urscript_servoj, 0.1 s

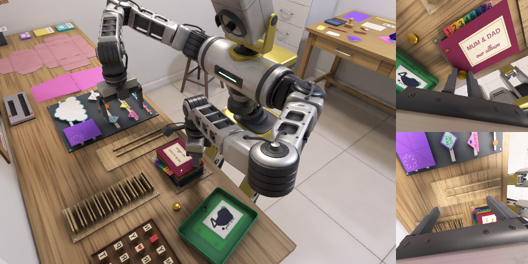R joints 124 52 -113 118 -70 85 -26, 376 -205 157, 0 0 -100, -100 7 0, 110. L joints 100 24 -101 130 -88 79 -123, 274 48 64, 0 0 -100, -74 -67 0, 23. Torso joints 354. Base. Camera 625 476 697, -47 -56 -68, -77 64 0
servoj([2.1589, 0.9060, -1.9757, 2.0512, -1.2238, 1.4817, -0.4489]) # right
rq_move(0) # right
servoj([1.7368, 0.4248, -1.7555, 2.2678, -1.5278, 1.3856, -2.1470]) # left
rq_move(202) # left
set_torso([0.354])
set_base([0.000, 0.000, 0.0000])

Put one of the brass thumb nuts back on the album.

servoj([1.7381, 0.4238, -1.7608, 2.2673, -1.5298, 1.3811, -2.6791]) # left
rq_move(226) # left
set_base([0.000, 0.000, 0.0001])
